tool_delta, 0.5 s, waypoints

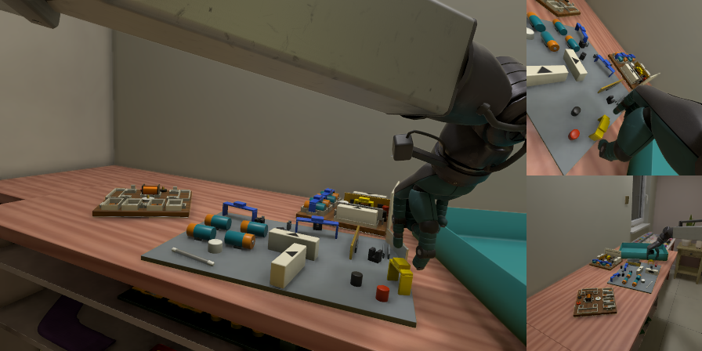R 217 173 448, -1 100 -1, -1 1 100, 32, tips 16 13 122, 15 82 123, 6 36 87, -9 32 78, -18 33 70. Base. Camera 244, 1 18 98, 100 -6 0

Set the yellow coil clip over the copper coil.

R504505531500499500499t500500500i500499500m499500500r500499500l500500500 B500500500
